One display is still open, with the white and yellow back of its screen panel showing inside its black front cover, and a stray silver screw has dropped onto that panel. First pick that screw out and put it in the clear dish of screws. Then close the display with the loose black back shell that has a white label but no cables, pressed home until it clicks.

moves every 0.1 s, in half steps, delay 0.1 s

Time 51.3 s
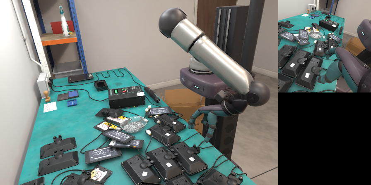C524 R550607395461591484462500593073t514502625i524591626m506591625r490540566l478539559e529511425

hold
hold
hold
hold
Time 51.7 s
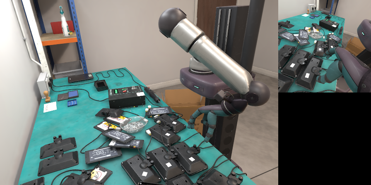C524 R550607395461591484462500593073t514502625i524591626m506591625r490540566l478539559e529511425

hold
hold
hold
hold
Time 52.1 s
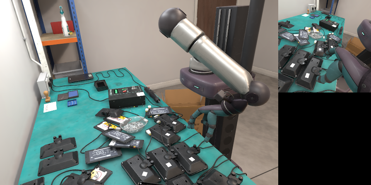C524 R550607395461591484462500593073t514502625i524591626m506591625r490540566l478539559e529511425

R486512496503500497500t501507500i500492500m500490500
R472526490506500495500t501510500i500490500
R458538484507500493500t500509500m500495500e476536497
R453540480509500492500t500502500m500497500
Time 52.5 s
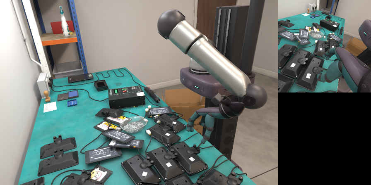C524 R546610394463592487462498592056t515511625i524582626m506582625r490540566l478539559e527514425

R453540480510500493500t500502500
R456540483510500493500t500503499i500497499m500497499
R467534487t500502500i500499500m500499500
R478528493504500496500t500506500i500497500m500497500r500500499
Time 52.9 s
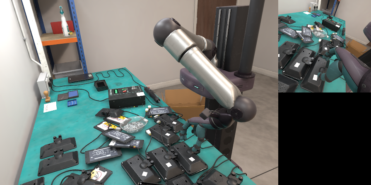C524 R539617391467594492462494592051t515514624i524579625m506580625r490540566l478539559e524520425

R489524497t500499500i500501500m500501500r500500501
R496522501m500501500r500500501
R499520501
R501518501t500499500
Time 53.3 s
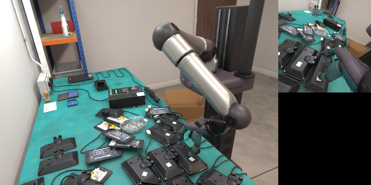C524 R537621390468594493462493592052t515513624i524580625m506580625r490540567l478539559e523523424

R501516501
R501512501
R501508501500498500500
R501508501
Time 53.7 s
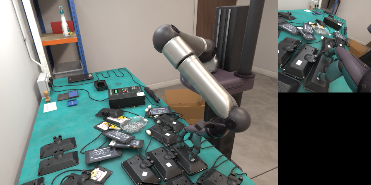C524 R537623390468594493462494592051t516514624i524580625m506580625r490540567l478539559e524524423

R501510501500496500500
R500512503t499499500
R499516501
R499522501t498498500
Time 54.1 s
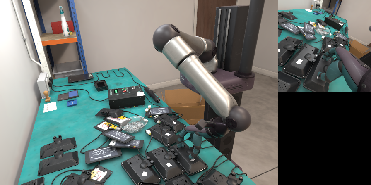C524 R537624390468594491460495592051t517514624i524580625m507580625r490540567l478539559e524524423

R500526500t497498500
R500532500
R499536501t496497501
R497540500t495496501m499499502
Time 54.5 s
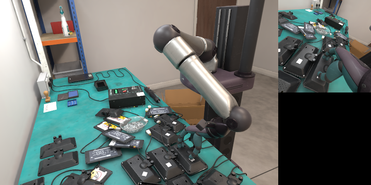C524 R538624390468594491460495592050t518516623i524580625m508582624r490540567l478539559e524525423

R497542500m498498502
Rt493495501
Rt492494502
Rm497497503
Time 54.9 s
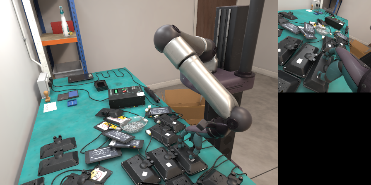C524 R538624390467594491460495591050t518516624i524580625m508582624r490540567l478539559e524525423

R496542501t491493502
R499502499500500500500t490491501i500501500
Rt490491500m497497502
Rt490491499
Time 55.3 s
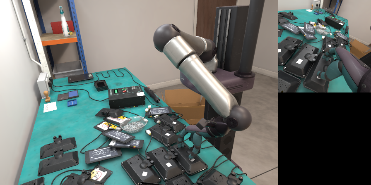C524 R537623390468594490460496591051t515514626i524581625m505581626r490540567l478539559e524524423

Rt492492499
Rt494493499m499497501
R501506501
Rt496494499m500497500
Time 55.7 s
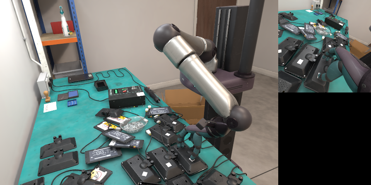C524 R537623389467594491460495591055t511511625i524581625m505581627r490540567l478539559e524524423

R501502501t498496499
Rm500497499
R501500501t500498499m501497499
Rt503499500m501498499
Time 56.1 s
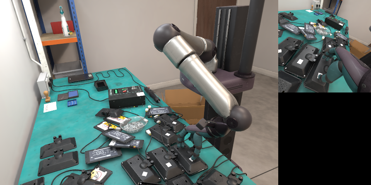C524 R537623389467594491460495591056t511509624i524581625m505579626r490540567l478539559e524523423

Rt504509500i500495500m501497499r500500498l501500499
R500498503t504505500i500499500m501502499r500500499l501500500
R503490506t502500500i500504500m501506500
R506468513499500501500r500500501
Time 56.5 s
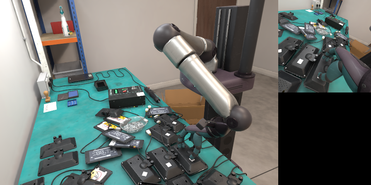C524 R537623389467594490460495591052t515513624i524580625m506580625r490540566l479539559e524523423

R519448521496502504500t500493500i500508500m500508500
R541434528491502505500
R558434531488502508500t500493500i500506500m500506500
R563440532490502509500
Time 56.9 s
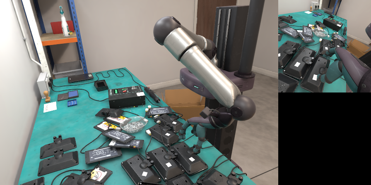C524 R543613393465593487461498592067t515506624i524588625m507588625r490540566l479539559e526515426

R554452524491502508500e521470500
R533470516
hold
hold
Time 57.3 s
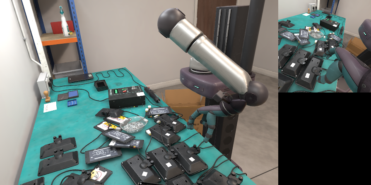C524 R549607396462591484461500592072t515503624i524590625m507590625r490540566l479539559e528511426

hold
hold
hold
hold
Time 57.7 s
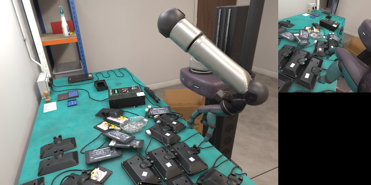C524 R549607396462591484461500592072t515503624i524590625m507590625r490540566l479539559e528511426

hold
hold
hold
hold
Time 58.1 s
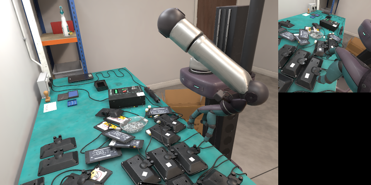C524 R549607396462591484461500592072t515503624i524590625m507590625r490540566l479539559e528511426

hold
hold
hold
hold
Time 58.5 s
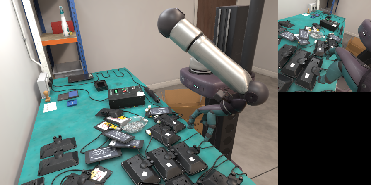C524 R549607396462591484461500592072t515503624i524590625m507590625r490540566l479539559e528511426

hold
R501524501t500510500i500492500m500492500
R501550499499502501500t500504500i500499500m500499500
R501568499t501511500i500495500m500495500r500500498l500500499
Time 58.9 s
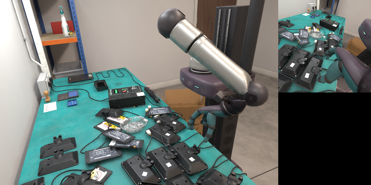C524 R549610396461591484462500592062t515509624i524586625m507586625r490540566l479539559e529514424

R500568497t500505500i500495500m500495500r499500500l500499500
R497556500i500495500m500495500
R497542500t500502500i500495500m500495500r500500501l500500501
R494530500t500504500i500498500m500498500
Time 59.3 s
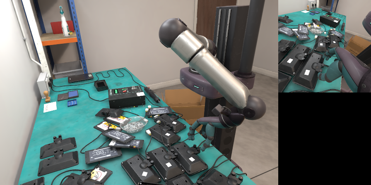C524 R549621395461591484462500593052t515514624i524581625m507581625r490540566l479539560e529520420

R493524498t501512499i500494500m500494499r500500497l500501498
R493522498t500503500i500498500m500498500r500500499l500500499
R493518498t500497500r500500501l500500501
R496512501t499494501l500500501
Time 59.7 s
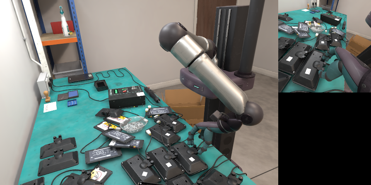C524 R548625394461591484462500593044t515519624i524578625m507578625r490540565l478539559e529523419

Rr500500501
Rt500499500
Rt500506500i500495500m500495500
hold
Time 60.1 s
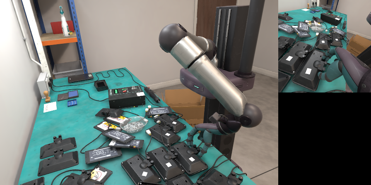C524 R547626394461591484462500593046t515517625i524577625m507577625r490540566l478539559e529523419

Rt500505500i500495500m500495500
Rt500505500i500495500m500495500
Rt500500499i500494500m500495500
Ri500494500m500495500
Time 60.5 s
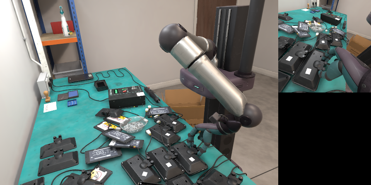C524 R547625394461591484462500593036t515520625i524572626m507570625r490540566l478539559e529523419

Ri500494500m500495500
Ri500493500m500499500
Ri500493499
Ri499492499
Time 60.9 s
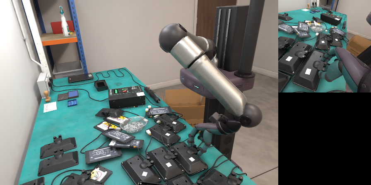C524 R547625394461591484462500593034t515519624i524567626m507568626r490540566l478539559e529523419

Ri499497499m500498499
Rt501509499i499494498m500494498r500500498l501500499
Rt501518497i498490497m499491497r500500497l501500497
Rt502522495i498487496m499490496r500500497
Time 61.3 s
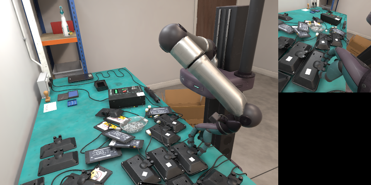C524 R547626394461591484462500593031t515521624i524566625m506566625r490540565l479539558e529523419

Rr500500497l501500497
Rt502521495i498487497m500489497r500500497
Rr500500497l501500498
R501496501t501521495r500500497l500500498
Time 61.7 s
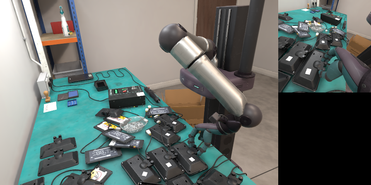C524 R547625394461591484462500593030t515521624i524566626m506566625r490540561l479539555e529523419

R500494500
R500490500r500501497l500500498
R500488503
R500488503
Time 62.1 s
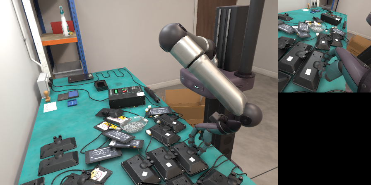C524 R547624394461591484462500593030t515521624i523565626m506566626r490540558l479539553e529523420

R501490501i499488496r500501499l500501499
R501492501
hold
Rr499501499l500501499
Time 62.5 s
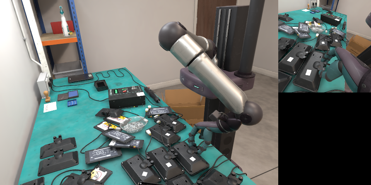C524 R547623394461591484462500593029t514521624i524565626m506566626r490541557l479540552e529522420

hold
hold
hold
hold
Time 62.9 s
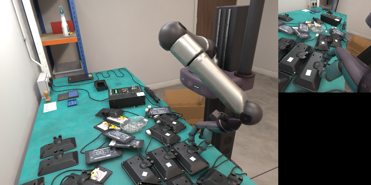C524 R547623394461591484462500593029t514521624i524565626m506566626r490542556l478541551e529522420

hold
hold
hold
hold
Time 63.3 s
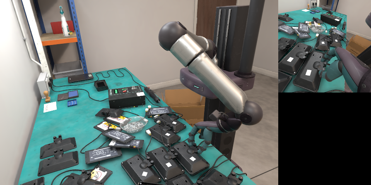C524 R547623394461591484462500593029t514521624i524565626m506566626r490542556l478541551e529522420

Rt503522495m499490496r500501499
hold
hold
hold
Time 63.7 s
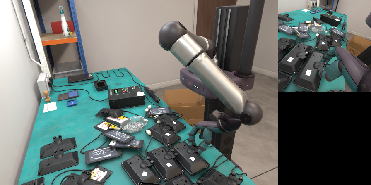C524 R547623394461591484462500593029t514521624i524564626m506566626r490543556l478541551e529522420

hold
R501500501
R501504501
R501508501
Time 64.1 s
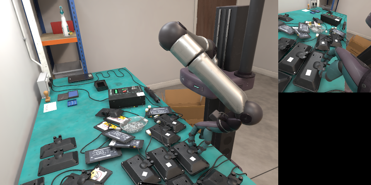C524 R547624394461591484462500593029t514521624i524564626m506566625r490543556l478541551e529522420

R501508504
R501508504
R500508503t503517496i499492498m500493497
Rt501506499i500497499m500497499
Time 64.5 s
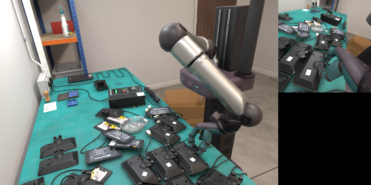C524 R547625394461591484462500593030t514520624i524564626m506566625r490543556l478541551e529523419

Rt500499500i500501500m500501500
Rt500497500i500503500m500503500
Rt500495500i500505500m500505500
Rt501489500i500517500m500515500r500499504l500500503
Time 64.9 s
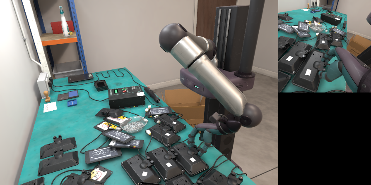C524 R547626394461591484462500593036t514517624i524567625m506569625r490543556l478541551e529523419

Rt501493500i500519499m500512500l500499503
Rt501499500i499517499r500498506l501498506
Ri499506499l500499503
Ri499497500m501500500r500500502l500500503
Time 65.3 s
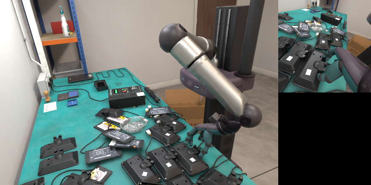C524 R547626394461591484462500593057t515512624i524586625m506581626r490540562l478540556e529523419

R503496503i500495501m501501500r500500502l500500502
R512476508r500500502
R522450510t500494500i500504500m500506500r500500502e504474510
R532424514t500489500i500510500m500511500r500500502l501500501e506458516
